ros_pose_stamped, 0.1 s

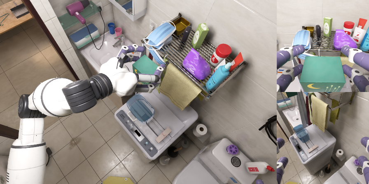R 478 -400 1492, 72 37 -59, 48 -88 3, 202, tips 29 -117 235, 29 116 235, -29 116 235, -29 -116 235. L 815 72 1604, 85 -36 -39, -39 -92 0, 98, tips 29 62 235, 29 -62 234, -29 -66 235, -29 66 235. Camera 410 -55 2219, 39 16 -91, 41 -91 1
right_pose: {position: {x: 0.4784, y: -0.3999, z: 1.4922}, orientation: {x: -0.862, y: -0.226, z: -0.442, w: 0.101}}
right_gripper: {position: 0.2017}
right_thumb: {thumb_x: 0.0295, thumb_y: -0.1166, thumb_z: 0.2346}
right_index: {index_x: 0.0295, index_y: 0.1164, index_z: 0.2347}
right_middle: {middle_x: -0.0295, middle_y: 0.1164, middle_z: 0.2347}
right_ring: {ring_x: -0.0295, ring_y: -0.1164, ring_z: 0.2347}
left_pose: {position: {x: 0.8154, y: 0.0722, z: 1.6036}, orientation: {x: 0.818, y: -0.166, z: 0.541, w: 0.108}}
left_gripper: {position: 0.0981}
left_thumb: {thumb_x: 0.0295, thumb_y: 0.0620, thumb_z: 0.2349}
left_index: {index_x: 0.0295, index_y: -0.0617, index_z: 0.2345}
left_middle: {middle_x: -0.0295, middle_y: -0.0664, middle_z: 0.2347}
left_ring: {ring_x: -0.0295, ring_y: 0.0664, ring_z: 0.2347}

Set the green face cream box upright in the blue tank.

right_pose: {position: {x: 0.4786, y: -0.4003, z: 1.4921}, orientation: {x: -0.863, y: -0.225, z: -0.442, w: 0.099}}
left_pose: {position: {x: 0.8005, y: 0.0814, z: 1.5548}, orientation: {x: 0.825, y: -0.171, z: 0.528, w: 0.108}}
left_index: {index_x: 0.0295, index_y: -0.0618, index_z: 0.2343}
left_middle: {middle_x: -0.0295, middle_y: -0.0390, middle_z: 0.2306}
left_ring: {ring_x: -0.0295, ring_y: 0.0399, ring_z: 0.2307}
